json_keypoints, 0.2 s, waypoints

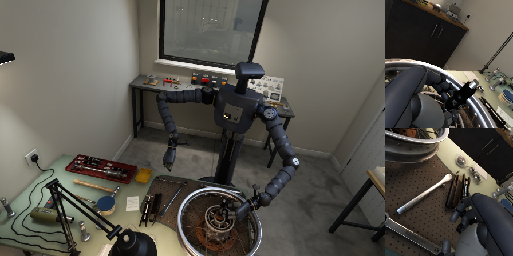R 498 -227 126, 0 0 -100, 94 35 0, 18, tips 17 24 106, 17 70 108, 7 44 74, -10 40 66, -21 40 59. L 660 211 208, 14 -91 -39, -99 -15 -1, 18, tips 14 -32 123, 24 -64 125, 8 -65 125, -10 -43 56, -22 -42 51. Base. Camera 1409 334 1157, -76 -37 -54, -49 86 11
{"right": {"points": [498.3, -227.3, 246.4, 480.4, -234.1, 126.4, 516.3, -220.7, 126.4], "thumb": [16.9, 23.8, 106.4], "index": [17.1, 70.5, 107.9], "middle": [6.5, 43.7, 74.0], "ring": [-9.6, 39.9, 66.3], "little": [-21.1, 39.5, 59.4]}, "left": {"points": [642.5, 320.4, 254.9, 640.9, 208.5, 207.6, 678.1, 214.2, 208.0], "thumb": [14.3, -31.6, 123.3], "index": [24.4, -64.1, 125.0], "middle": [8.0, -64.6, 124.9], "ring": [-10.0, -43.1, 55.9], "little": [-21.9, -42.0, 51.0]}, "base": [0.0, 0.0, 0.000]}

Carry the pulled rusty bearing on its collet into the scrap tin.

{"right": {"points": [498.1, -227.4, 246.5, 480.2, -234.2, 126.5, 516.1, -220.8, 126.5], "thumb": [16.5, 23.9, 106.3], "index": [17.0, 70.7, 107.1], "middle": [6.5, 43.7, 74.1], "little": [-21.4, 40.0, 58.7]}, "left": {"points": [642.0, 320.3, 256.8, 647.6, 209.5, 209.7, 670.2, 212.8, 209.9], "thumb": [21.3, -67.6, 105.3], "index": [21.0, -44.9, 117.8], "middle": [5.0, -44.6, 114.9], "ring": [-10.1, -43.4, 55.7], "little": [-21.6, -42.0, 50.9]}, "base": [0.1, 0.0, 0.000]}
